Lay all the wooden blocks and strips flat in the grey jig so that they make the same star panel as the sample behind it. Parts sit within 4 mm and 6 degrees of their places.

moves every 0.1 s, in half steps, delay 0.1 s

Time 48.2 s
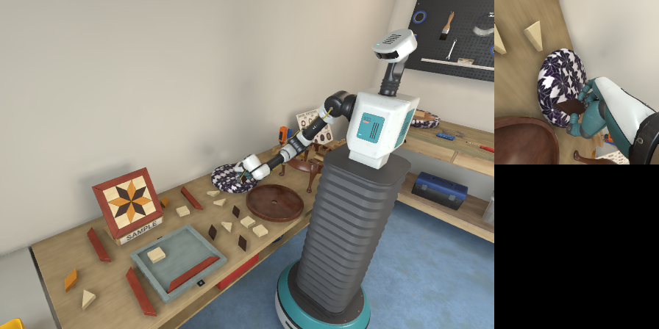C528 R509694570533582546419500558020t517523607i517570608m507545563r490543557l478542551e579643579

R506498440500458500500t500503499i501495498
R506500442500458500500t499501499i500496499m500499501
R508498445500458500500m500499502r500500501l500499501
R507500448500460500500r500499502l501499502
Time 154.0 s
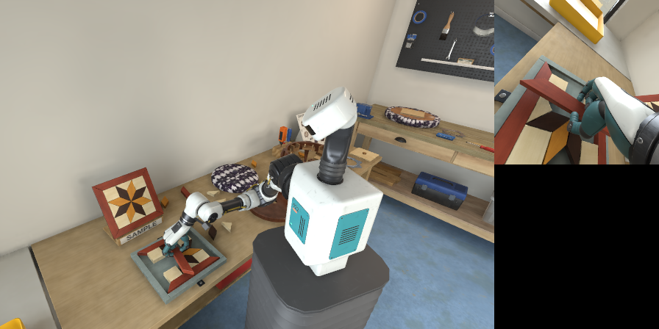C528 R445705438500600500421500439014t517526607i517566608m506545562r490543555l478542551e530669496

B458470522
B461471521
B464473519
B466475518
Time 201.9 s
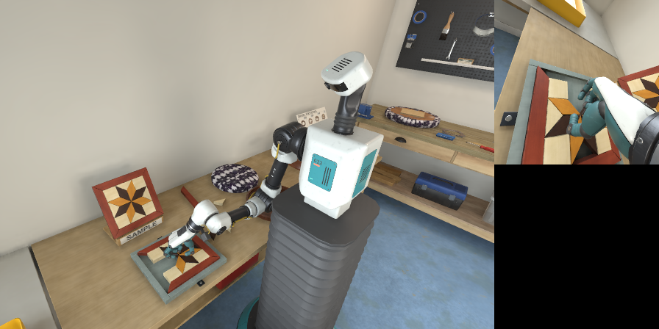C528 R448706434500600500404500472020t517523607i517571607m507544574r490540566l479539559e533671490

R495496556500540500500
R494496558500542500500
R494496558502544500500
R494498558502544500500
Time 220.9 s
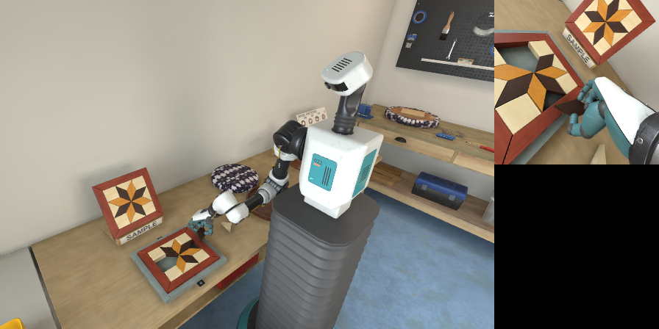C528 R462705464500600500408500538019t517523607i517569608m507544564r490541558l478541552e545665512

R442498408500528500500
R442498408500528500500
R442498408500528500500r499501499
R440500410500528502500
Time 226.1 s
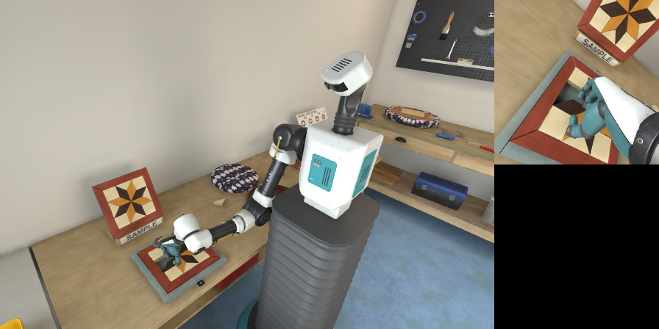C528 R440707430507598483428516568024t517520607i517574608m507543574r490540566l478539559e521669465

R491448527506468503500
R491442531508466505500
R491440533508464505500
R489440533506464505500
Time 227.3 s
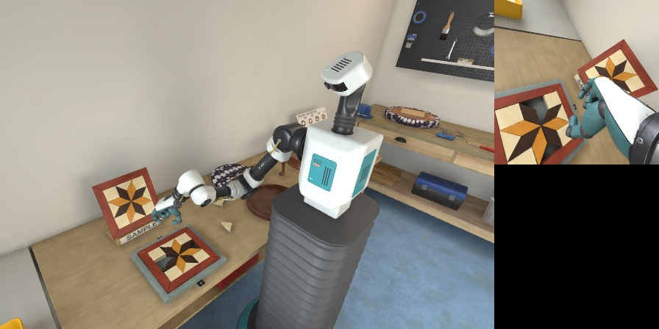C528 R433676449503600499400503508025t517519607i517574608m507543574r490540566l478539559e507660501

R496462516502478504500
R499478508500488502500
hold
hold
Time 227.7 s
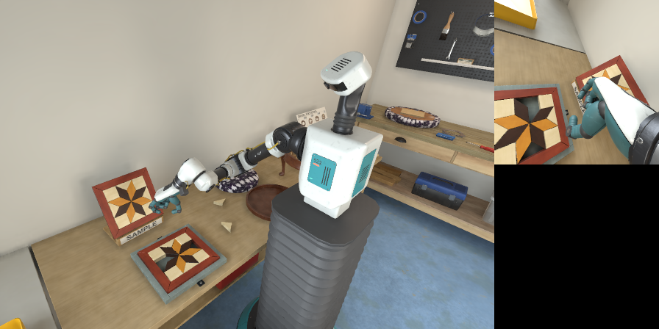C528 R432669453500600501400500492025t517519607i517574608m507543574r490540566l478539559e499645519

hold
hold
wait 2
R500498496
hold
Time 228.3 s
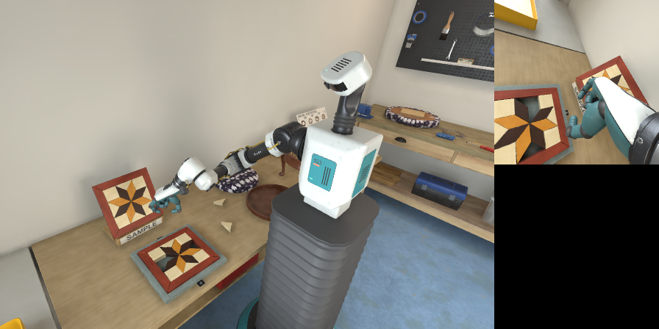C528 R432669453500600500400500492025t517519607i517574608m507543574r490540566l478539559e499644520

hold
hold
B497500498
B489501492
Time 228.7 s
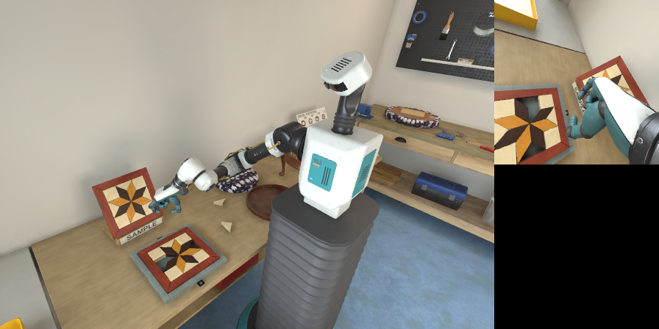C528 R432669453500600500400500492025t517519607i517574608m507543574r490540566l478539559e499644520

B478501484
B466502475
B455503468
B446505461
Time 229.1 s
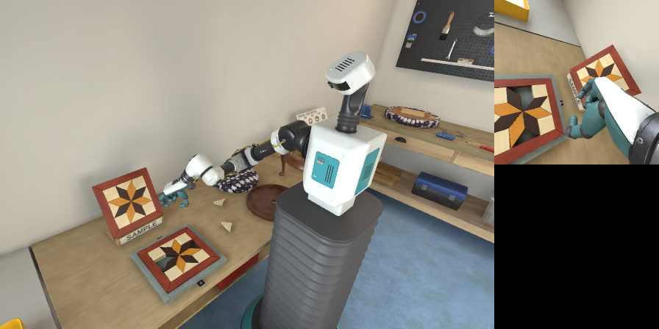C528 R439669467501600500400501497025t517519607i517574608m507543574r490540566l478539559e508643529

B439506456
B434506452
B431506449
B431506449
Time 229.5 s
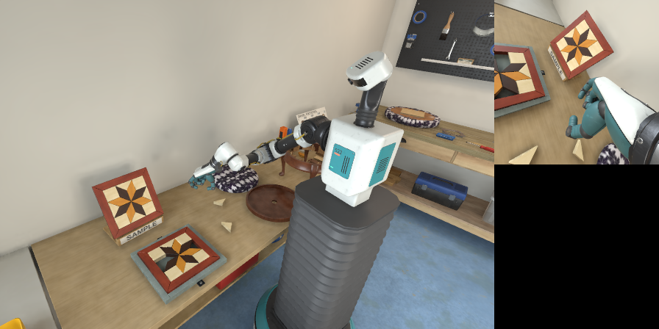C528 R464669501500600500401500510025t517519607i517574608m507543574r490540566l478539559e538644552

B433506451
B437506454
B443505458
B452504465
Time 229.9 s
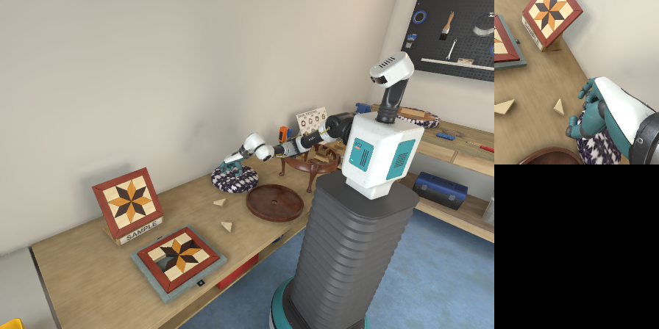C528 R494669534500600500403500524025t517519607i517574608m507543574r490540566l478539559e574644573

B461503472
B473502480
B485501489
B494500495
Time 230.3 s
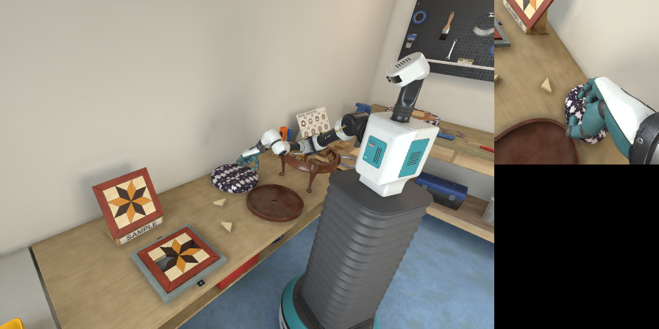C528 R512668549500600500405500531025t517519607i517574608m507543574r490540566l478539559e598645583

B495497495
B489494491
B481491485
B474488480
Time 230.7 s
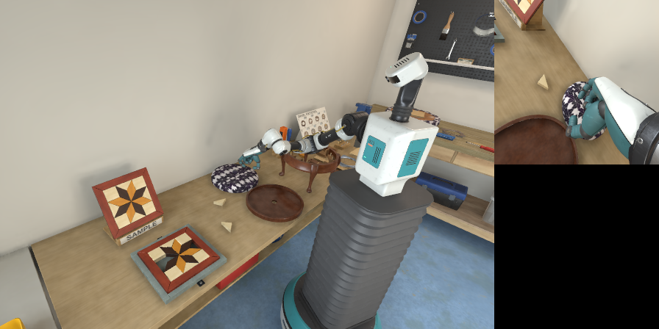C528 R514669554501600500406501533025t517519607i517574608m507543574r490540566l478539559e603644587

B468485475
B463482471
B460480467
B456479464
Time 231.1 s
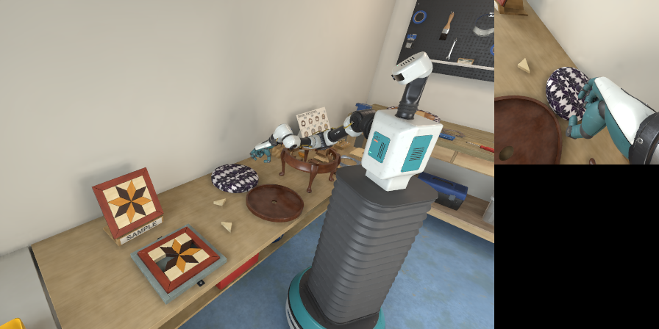C528 R531669575500600500408500540025t517519607i517574608m507543574r490540566l478539559e619644601

B453479462
B453478461
B452478461
B451478461
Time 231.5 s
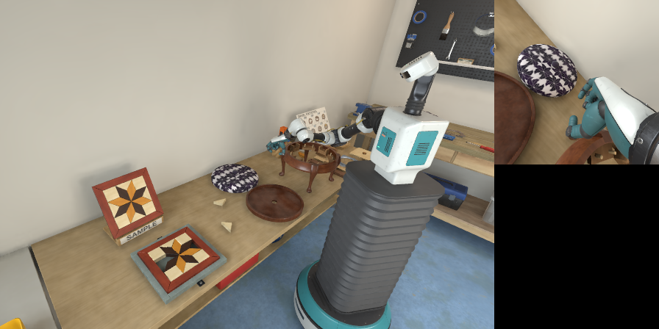C528 R556669602500600500413500550025t517519607i517574608m507543574r490540566l478539559e645644617

R501498497 B454479463
B457479464
B460481467
B465483471
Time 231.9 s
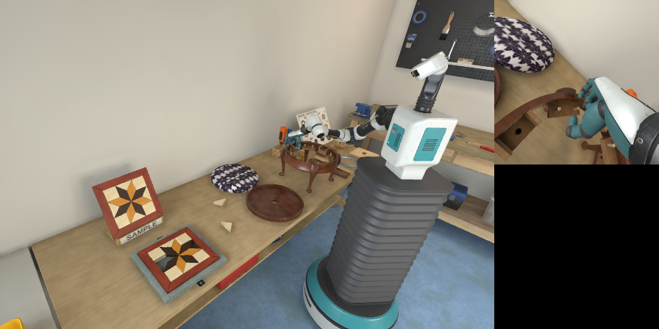C528 R583669626500600500419500559025t517519607i517574608m507543574r490540566l478539559e674645632

B469485475
B475488480
B481491485
B488494490
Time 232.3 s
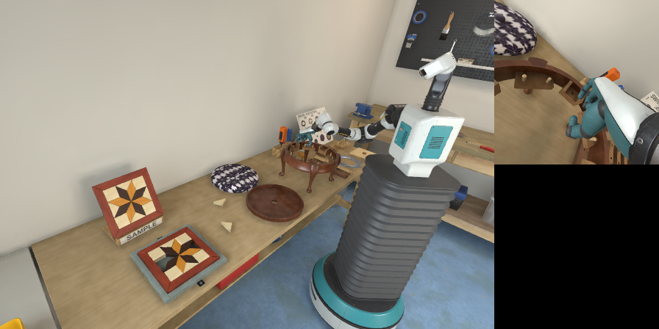C528 R602669640500600500423500564025t517519607i517574608m507543574r490540566l478539559e694645640

B495497495
hold
hold
hold
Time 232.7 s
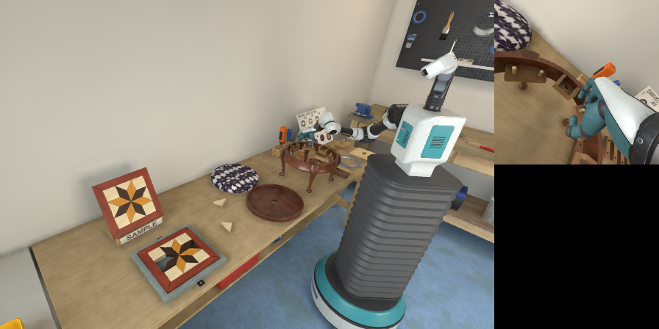C528 R605669642500600500424500565025t517519607i517574608m507543574r490540566l478539559e699645641

hold
hold
R493498514500494500500
R480498532500488500500
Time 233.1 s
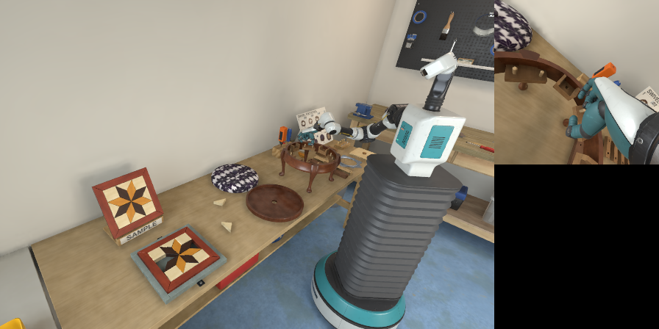C528 R605669642500600500424500565025t517519607i517574608m507543574r490540566l478539559e700645642

R467498561500480500500
R459500583500472500500
R462502599500468500500
R469506606500468503500
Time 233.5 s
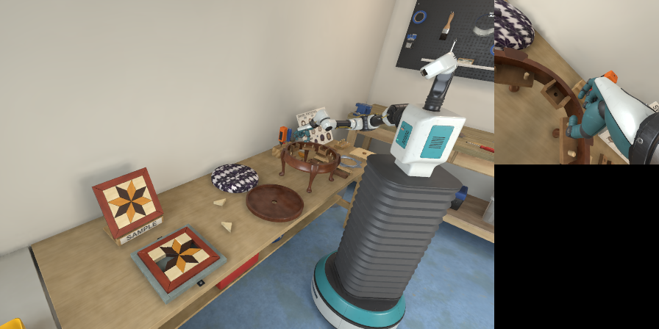C528 R599670656501600500415501552025t517519607i517574608m507543574r490540566l478539559e700630652

R484524604500470503500
R501546598500472503500
R519568588501474502500
R532578580501476502500
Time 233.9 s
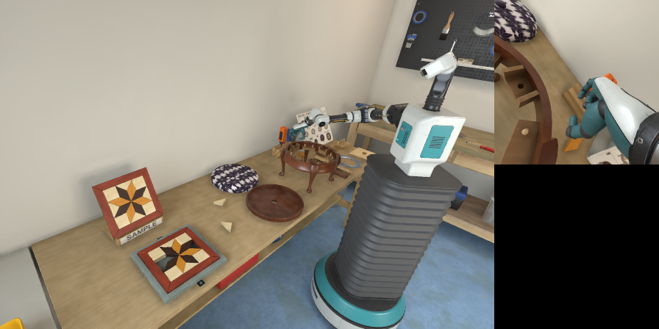C528 R597676676500600499406501534025t517519607i517574608m507543574r490540566l478539559e700618657

R545582567501476502500
R555582561501474502500
R563584554501472502500
R564584549500474500500
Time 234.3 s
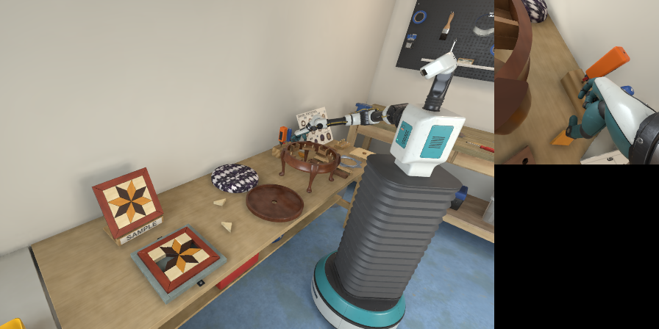C528 R606693690500600500402500517025t517519607i517574608m507543574r490540566l478539559e701621656

R555580535502478499500
R540568524502482499500
R523542509502488499500
hold
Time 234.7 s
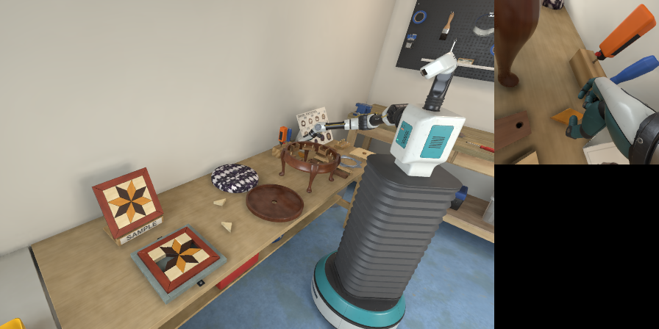C528 R616709697500600499400500504025t517519607i517574608m507543574r490540566l478539559e699629653

hold
hold
hold
hold
R503494497
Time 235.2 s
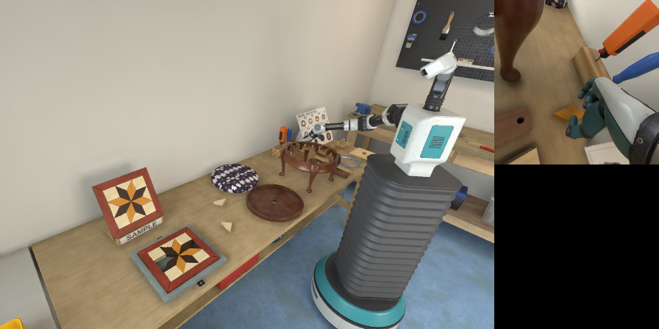C528 R616710697500600500400500502025t517519607i517574608m507543574r490540566l478539559e698630652

hold
R502492496
hold
hold
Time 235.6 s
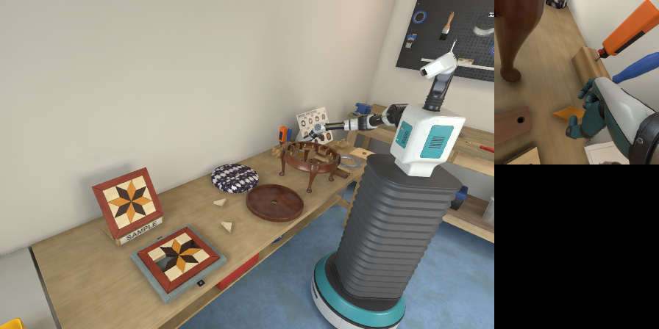C528 R616709697500600500400500502025t517519607i517574608m507543574r490540566l478539559e699630652

hold
R506500508500494500500
R511506514501488502500
R509518511501488502500
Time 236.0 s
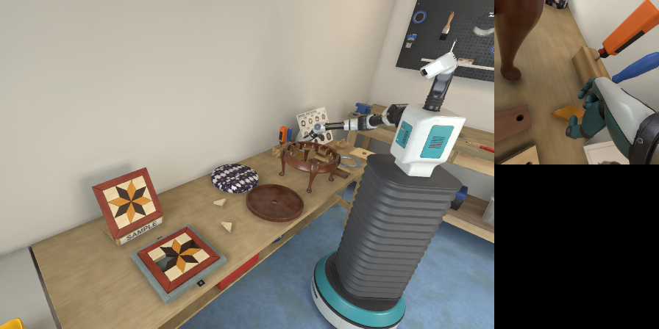C528 R617710698500600500400500500025t517519607i517574608m507543574r490540566l478539559e698630652

R504528502
R502530496
R502520496t500505500i500494500
R502510496
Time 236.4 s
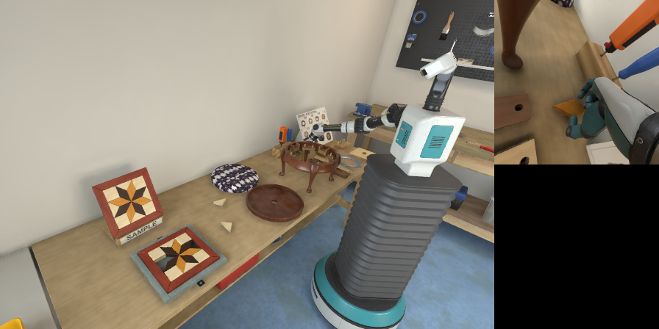C528 R618715699500600500400500496025t517519607i517574608m507543574r490540566l478539559e693634649

hold
R502498496t500503500i500496500
Rt500500499i501498499
Rt500502499i501495498m500500498r500500498l501500498
Rt500505498i501493497m500500497r500500497
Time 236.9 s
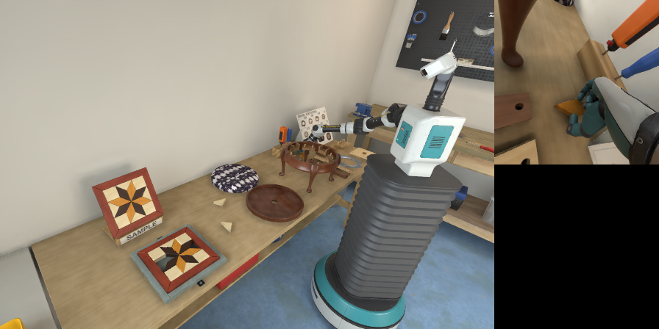C528 R618717699500600500400500496019t517523607i517569609m507543574r490540566l478539559e691635648

Rm500500497l501501497
R500484497m500500497r500500497
R500464497m500500497r500500497l501501498
R496442493500498500500m500500497l500500498
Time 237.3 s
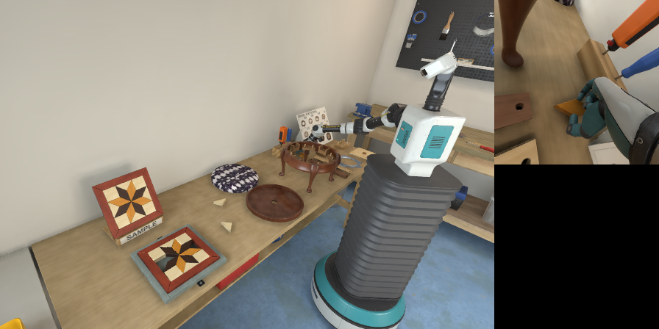C528 R618716699500600500400500496019t517522607i517569608m507543571r490540563l479540556e692635648

R492430481500494500500m500500497r500500497l500500498
R483430467500488500500
R473438452500484500500m500500497r500501497l500501498
R464446441500478500500
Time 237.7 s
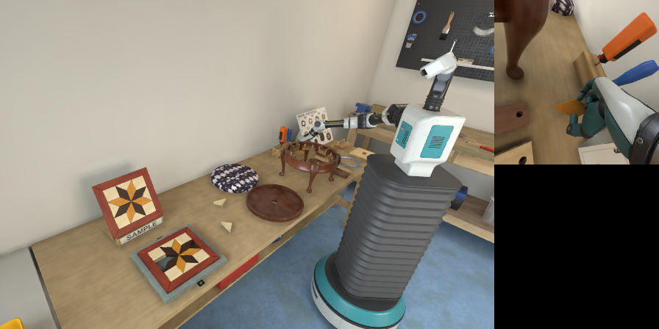C528 R616705697500600500400500492019t517522607i517569608m507544567r490540560l479540554e698626654

R462452435499476498500
R464458441498478501500m500501498r500501498l500501498
R472466453498482501500
R483476470500488500500
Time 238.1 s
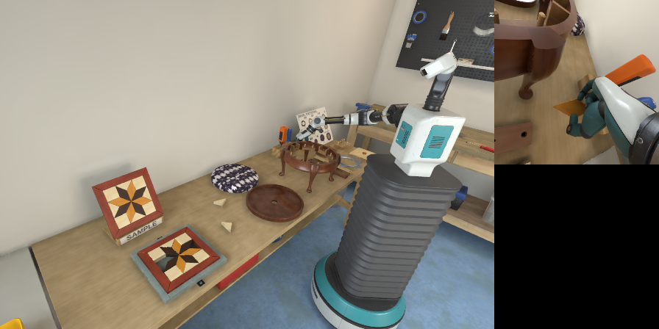C528 R609696685500600500403500477019t517522607i517569608m507544564r490541558l478541552e698622656

R492486484m500501499r500501499
hold
hold
hold
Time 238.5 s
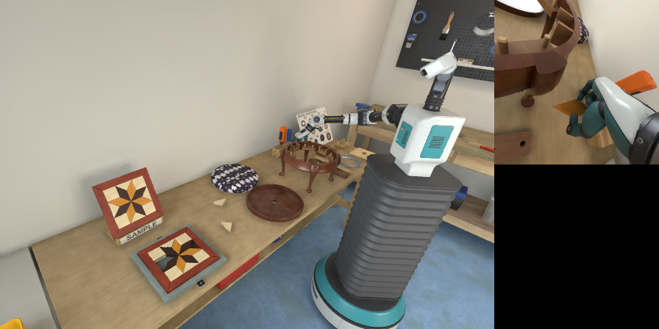C528 R606693682500600500404500472020t517522607i517569608m507545563r490542556l478542551e697622655

B501501500
B504502501
B508505502
B513508504
B519512505
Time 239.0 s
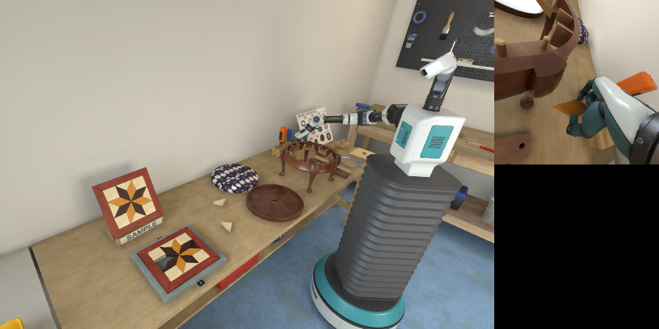C528 R605693681500600500404500472020t517522607i517569608m507545563r490542556l478542551e695622655

B523515506
B527517507
R499496496 B531519508
B535522509
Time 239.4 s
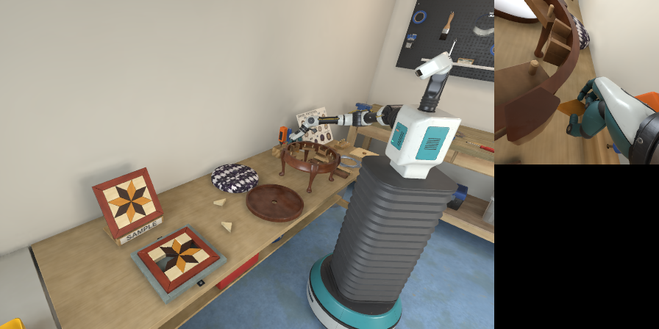C528 R593693673500600500404500470020t517522607i517569608m507545563r490542556l478542551e685622649

B539525511
B541527512
B545529512
B547530512
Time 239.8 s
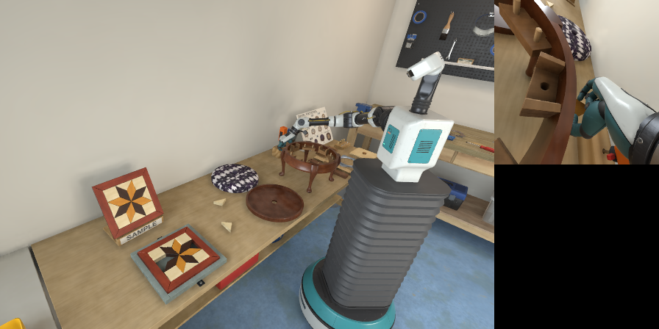C528 R573693660500600500405500467020t517522607i517569608m507545563r490542556l478542551e666622638

B551532513
B553534514
B554535515
B555535515
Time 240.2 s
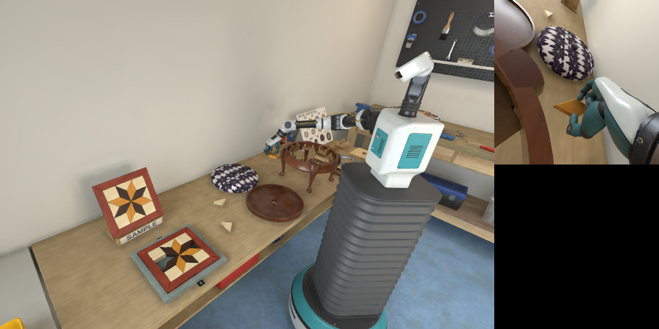C528 R548693642500600500407500464020t517522607i517569608m507545563r490542556l478542551e641622623

B556536516
B557537516
B557537515
B557536515
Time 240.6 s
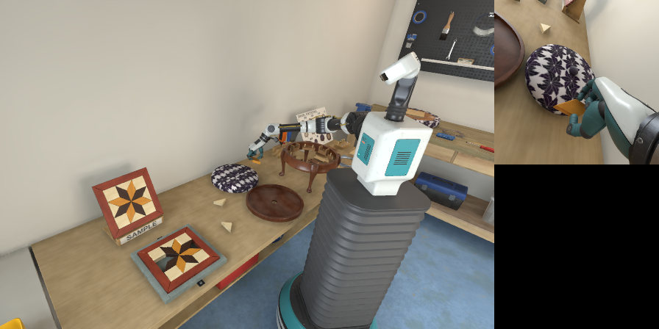C528 R521693620500600500408500460020t517522607i517569608m507545563r490542556l478542551e615622605

B556536515
B556536515
B554535514
B552533514
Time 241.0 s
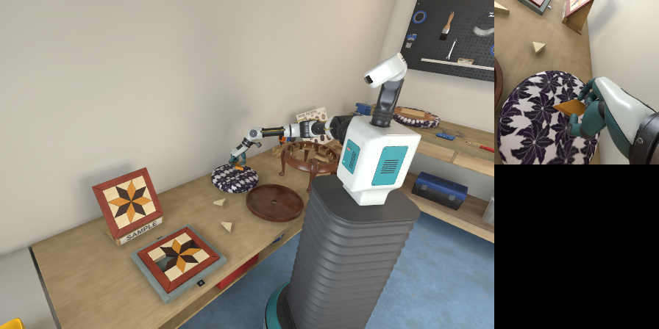C528 R494693596500600500410500456020t517522607i517569608m507545563r490542556l478542551e589622586

B550532514
B547530513
B545529512
B542527511
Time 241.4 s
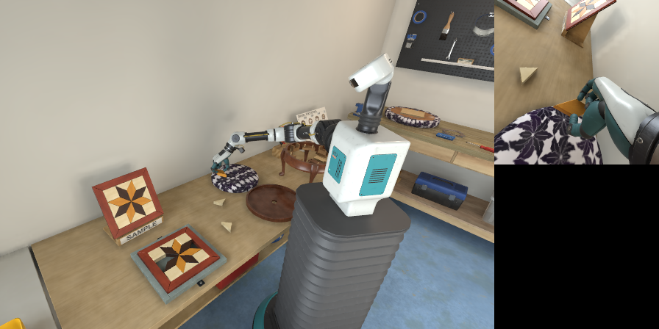C528 R471693575500600500412500452020t517522607i517569608m507545563r490542556l478542551e566622568

B538524510
B534521509
B530519508
B526517507
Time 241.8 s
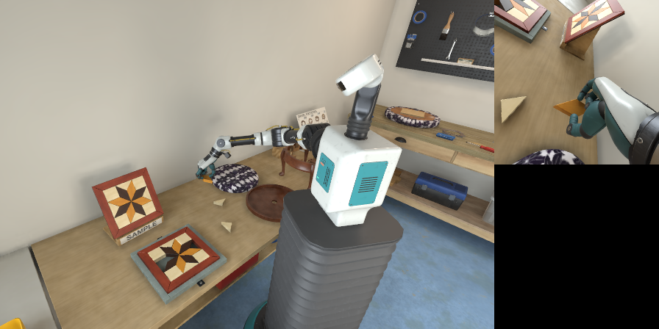C528 R454693557500600500413500450020t517522607i517569608m507545563r490542556l478542551e549622554

B522514506
B517511505
B513508504
B508505502
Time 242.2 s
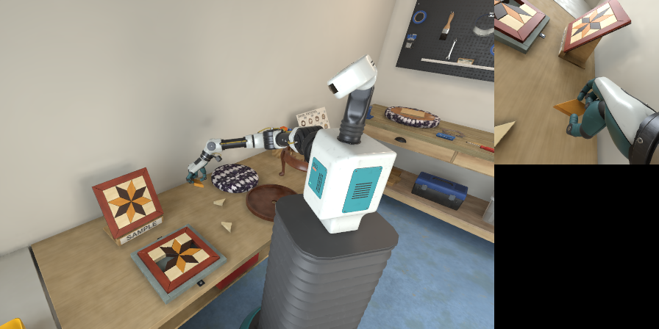C528 R444693547500600500414500448020t517522607i517569608m507545563r490542556l478542551e539622545

hold
hold
hold
R502496479500496500500
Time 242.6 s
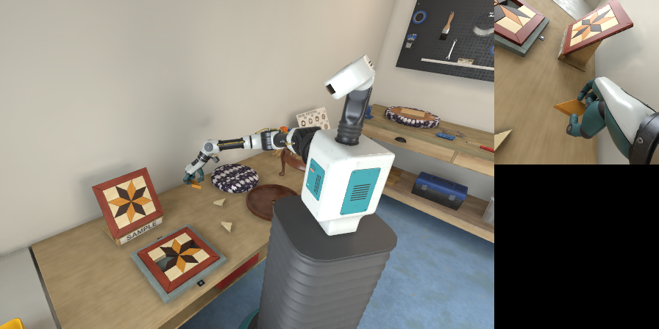C528 R442693545500600500415500448020t517522607i517569608m507545563r490542556l478542551e537622543

R498500457500490500500
R496502427500482500500
R494506410500476500500
R493506393500472500500
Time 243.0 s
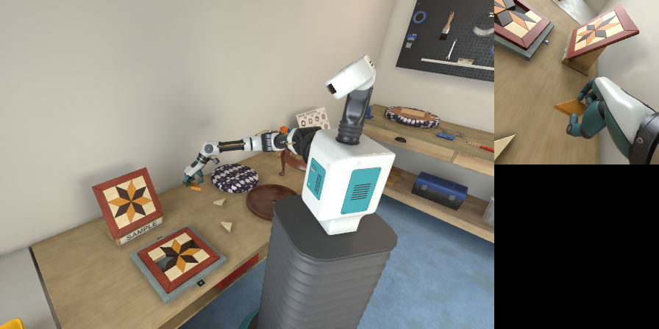C528 R442694538500600500418500443020t517522607i517569608m507545563r490542556l478542551e537625542

R493508389500470500500
R493508387500470500500
R494508384500468500500
R494508384500468500500
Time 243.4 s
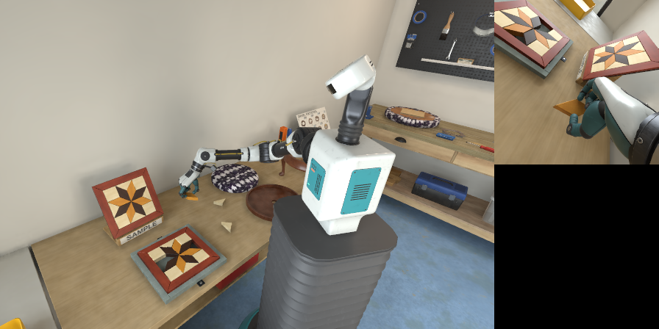C528 R440696517500600500431500428020t517522607i517569608m507545563r490542556l478542551e534638533

R494508384500468500500
R493508387500470500500
R493508387500470500500
R493508389500470500500
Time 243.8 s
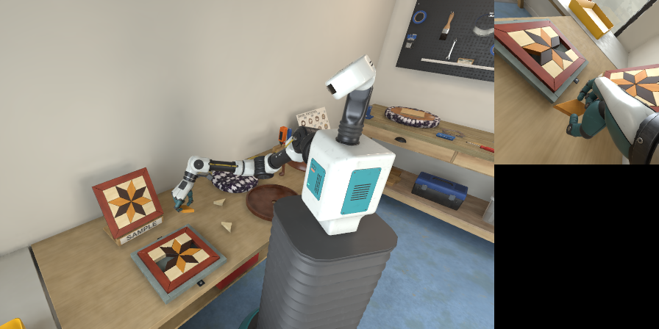C528 R438698495500600500448500415020t517522607i517569608m507545563r490542556l478542551e528650518

R493508387500470500500
R493508389500470500500
R493508387500470500500t500506497i501494498r499501500
R494508386500470500500
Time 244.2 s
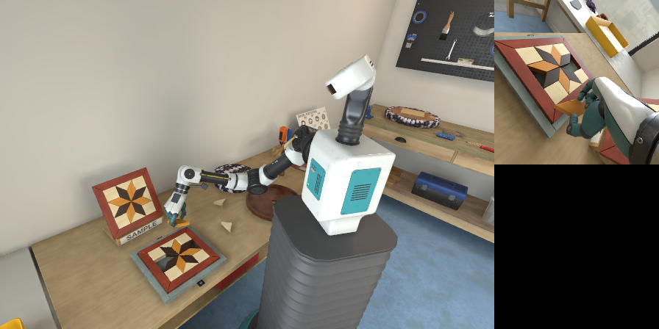C528 R436701473500600500466500406020t517522607i517569608m507545563r490542556l478542551e520657498

R493508387501470502500
R494510386501470502500
R494512391500470500500
R496516409500476500500
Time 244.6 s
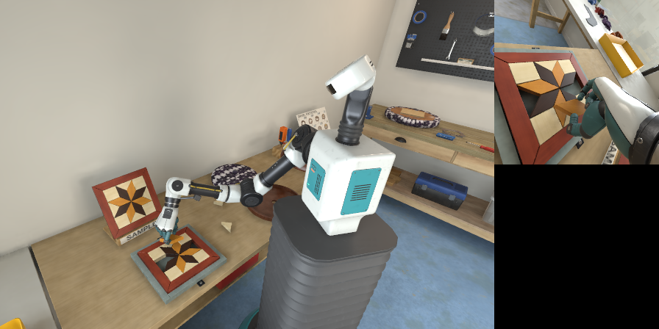C528 R434703451500600500486500401019t517523607i517570609m507545563r489543556l478542551e513657478

R497516431500482500500
R500510465501490502500
R501500487
R502496499
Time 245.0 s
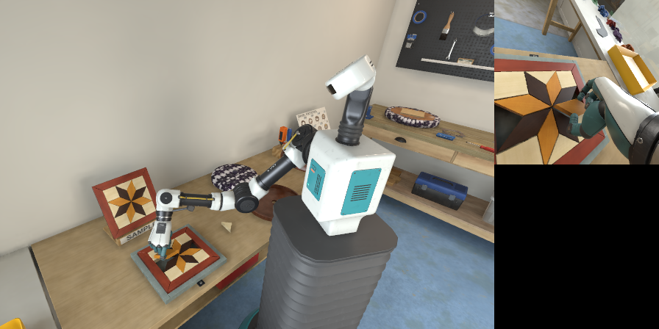C528 R433707436500600500500500400019t517523607i517570609m507545563r489543556l478542551e508654466

hold
hold
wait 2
R502498499
hold
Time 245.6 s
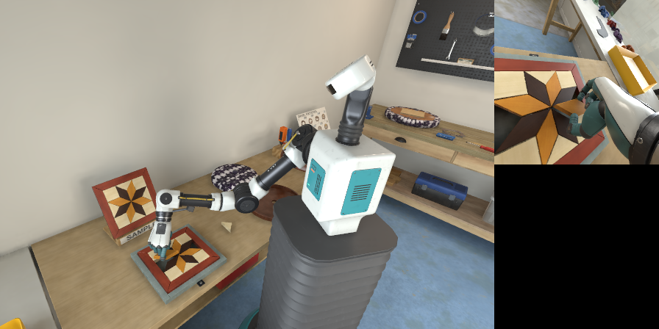C528 R433707436500600500500500400019t517523607i517570609m507545563r489543556l478542551e508654466

hold
hold
R500502500497502497500
R500508500496502495500
R500516500
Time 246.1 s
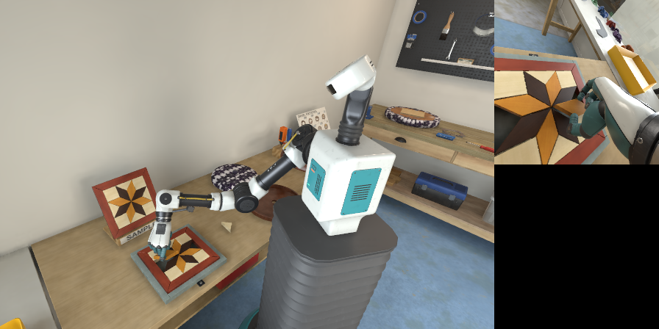C528 R433708436501600499499499400019t517523607i517570609m507545563r489543556l478542551e508653466

R502518499
R502516499
R502512499t500503498i501495498
R502508499t500501499i500498499
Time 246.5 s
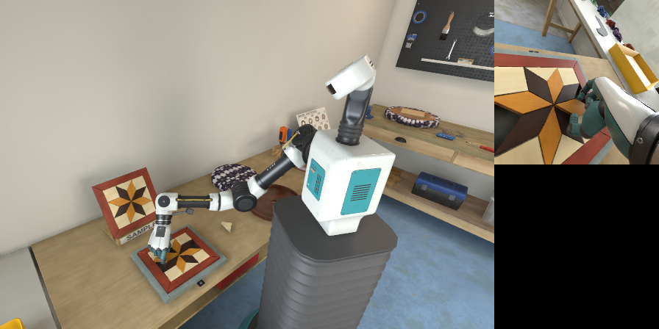C528 R433712437502600498499498400019t517523607i517570609m507545563r489543556l478542551e507652466

Rt500499500i500501500
Rt499496500i499503500
Ri500503500
Rt500499500i500503500m500499504r500499502l500499501
